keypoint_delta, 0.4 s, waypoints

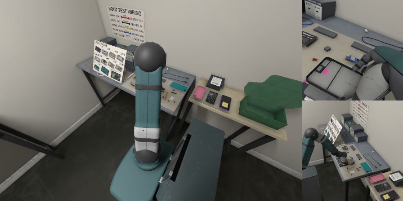R -12 632 668, -35 91 22, 54 0 84, 43, tips 15 8 125, 16 88 126, 6 45 63. Base. Head -59 50. Camera 1540, 0 77 64, 100 0 0

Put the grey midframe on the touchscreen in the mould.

R496517497507500511491501485t501511500i501490500m500500500 B500500500 E500500
